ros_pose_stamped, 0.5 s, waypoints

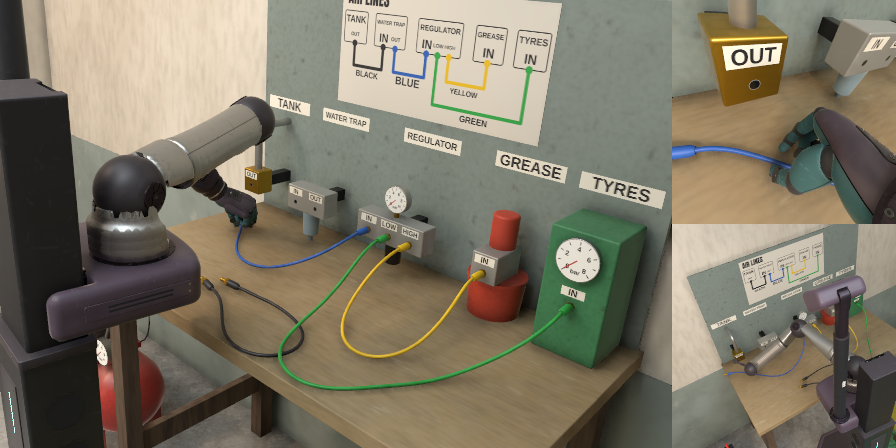R 557 435 15, 28 32 -91, 76 -64 0, 10, tips 15 30 124, 15 66 126, 6 43 74, -10 40 66, -21 39 59. Base. Camera -359 -1001 684, 61 70 -36, 77 -64 6
pose: {position: {x: 0.5573, y: 0.4352, z: 0.0152}, orientation: {x: -0.885, y: -0.412, z: -0.198, w: 0.091}}
gripper: {position: 0.0096}
thumb: {thumb_x: 0.0154, thumb_y: 0.0297, thumb_z: 0.1243}
index: {index_x: 0.0151, index_y: 0.0656, index_z: 0.1262}
middle: {middle_x: 0.0058, middle_y: 0.0431, middle_z: 0.0739}
ring: {ring_x: -0.0098, ring_y: 0.0401, ring_z: 0.0661}
little: {little_x: -0.0211, little_y: 0.0395, little_z: 0.0594}
base: {forward: 0.0000, left: 0.0000, turn_left: 0.000}

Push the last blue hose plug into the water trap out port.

pose: {position: {x: 0.5557, y: 0.4362, z: 0.0126}, orientation: {x: -0.885, y: -0.412, z: -0.196, w: 0.093}}
gripper: {position: 0.0000}
thumb: {thumb_x: 0.0148, thumb_y: 0.0366, thumb_z: 0.1242}
index: {index_x: 0.0161, index_y: 0.0536, index_z: 0.1253}
middle: {middle_x: 0.0057, middle_y: 0.0432, middle_z: 0.0742}
ring: {ring_x: -0.0099, ring_y: 0.0401, ring_z: 0.0655}
little: {little_x: -0.0208, little_y: 0.0395, little_z: 0.0595}
base: {forward: 0.0000, left: 0.0001, turn_left: 0.000}
